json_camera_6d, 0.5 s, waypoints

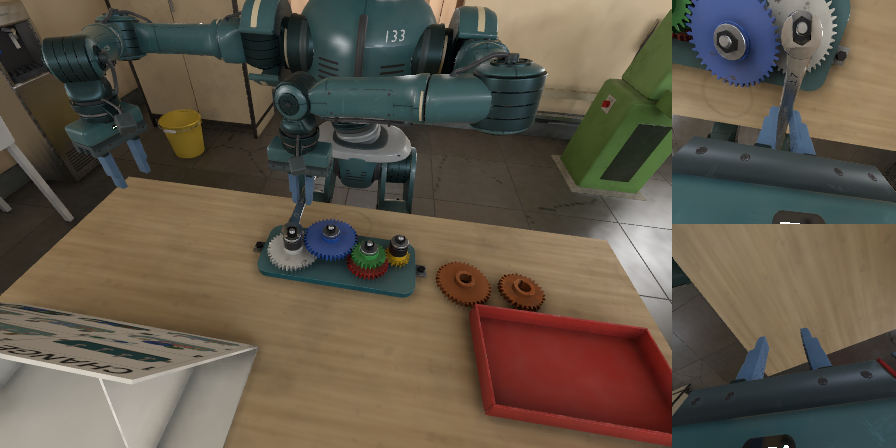R -398 -98 635, -3 72 70, -40 63 -66, 46. L -68 -56 666, -3 71 70, -98 -16 11, 17. Base. Camera 502, 3 -72 -69
{"right": {"position": [-0.398, -0.098, 0.635], "rotation": [0.916, 0.297, -0.270, -0.401, 0.632, -0.663], "gripper": 0.046}, "left": {"position": [-0.068, -0.056, 0.666], "rotation": [-0.188, 0.682, -0.707, -0.982, -0.155, 0.112], "gripper": 0.017}, "base": [0.000, 0.000, 0.000]}

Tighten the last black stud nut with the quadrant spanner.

{"right": {"position": [-0.398, -0.097, 0.635], "rotation": [0.913, 0.303, -0.274, -0.407, 0.631, -0.661], "gripper": 0.046}, "left": {"position": [-0.034, -0.045, 0.657], "rotation": [-0.530, 0.579, -0.619, -0.847, -0.385, 0.366], "gripper": 0.001}, "base": [0.000, 0.000, 0.000]}
